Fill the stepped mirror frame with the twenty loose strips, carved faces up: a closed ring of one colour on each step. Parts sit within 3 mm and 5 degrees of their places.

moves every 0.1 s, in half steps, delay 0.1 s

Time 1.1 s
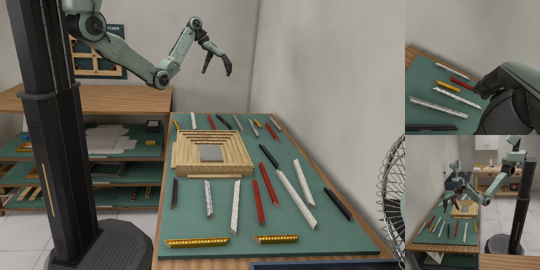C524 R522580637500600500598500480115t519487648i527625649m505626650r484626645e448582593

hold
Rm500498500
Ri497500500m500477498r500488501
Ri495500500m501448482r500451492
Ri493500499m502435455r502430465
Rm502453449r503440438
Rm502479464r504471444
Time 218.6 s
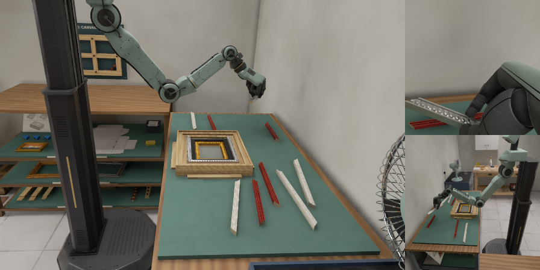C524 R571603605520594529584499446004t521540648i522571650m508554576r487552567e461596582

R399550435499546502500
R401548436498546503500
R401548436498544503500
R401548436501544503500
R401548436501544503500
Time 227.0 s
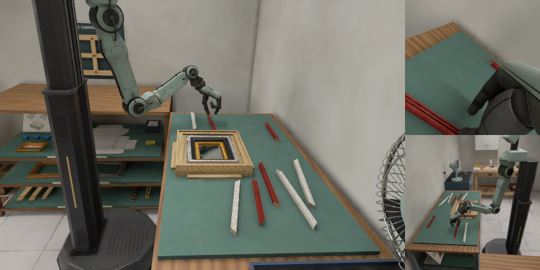C524 R519636633504600500599496513011t520535649i520578650m508552589r487549580e422613580

hold
R502512489
R502526480
R503534472
R505534468
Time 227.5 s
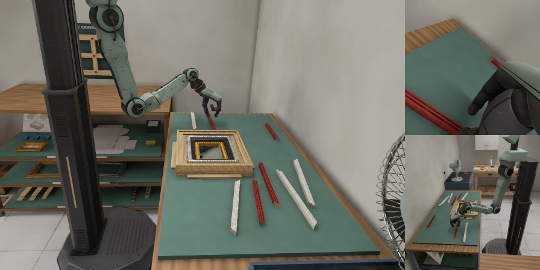C524 R519640631503600500599497513011t520535649i520578650m508552589r487549580e421614578

R504534474
R501530482500498500500
R500524493
R501516498
R500506500
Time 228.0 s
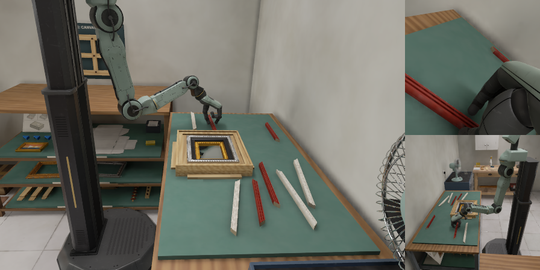C524 R520648626503600500599497514011t520535649i520578650m508552589r487549580e417615575

hold
R500500500
hold
Rt499502500i500498500
Rt500505500i501495500
Rt500505500i501495500
Rt500504500i501495500
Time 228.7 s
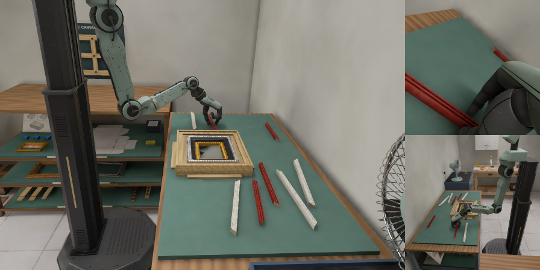C524 R520648625503600500599497514009t519536649i521577650m508552589r487549580e417615575

Rt500504500i501495500
Rt500503499i500496499
Rt501510497i501490497m500500497r500500497
Rt501516494i502484494m500500496r500500496
Rt502517494i503484494
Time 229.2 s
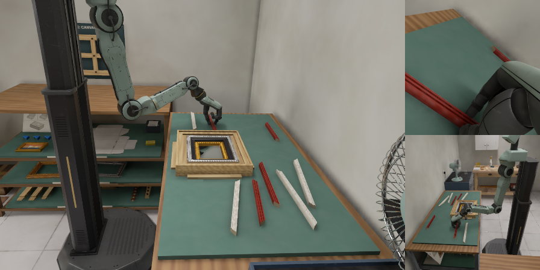C524 R520648625503600500599497514004t520539649i521572650m508552589r487549579e417615575

Rt502518495i503482494m500500496r500500497
Ri503483494m500500496r500500497
Rm500500496r500500497
Rm500500496r500500497
R500498500t502517494m500500496r500501497
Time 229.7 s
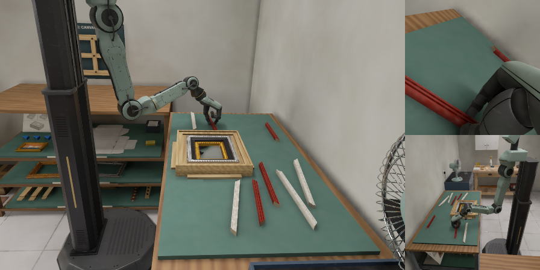C524 R520648625503600500599497514002t519541649i522572650m508552582r487549573e417615575

R500490500
R500476500m500501497r500501497
R500454500
R501436494
R506434475500502500500m500501499r500502498
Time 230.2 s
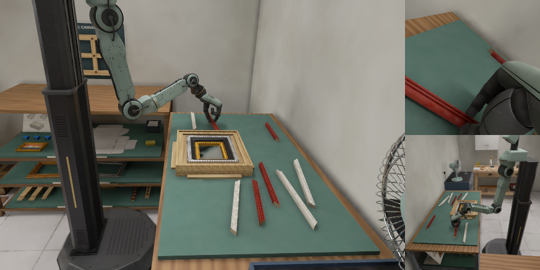C524 R520643626503600500599496514003t519541648i522572650m508553577r487550569e418614575

R513442454
R522462425500502500500
R529484398499504502500
R532496384499504502500
R535498381500504500500
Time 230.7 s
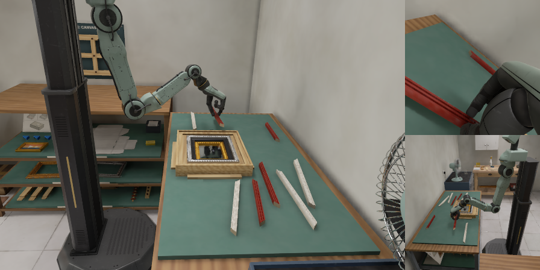C524 R524630609503600500599497512003t519541648i522572650m508554576r487552567e422614574

R535498381500504500500
R535498381498504499500
R535498381497504501500
R533500380497506501500
R535498381
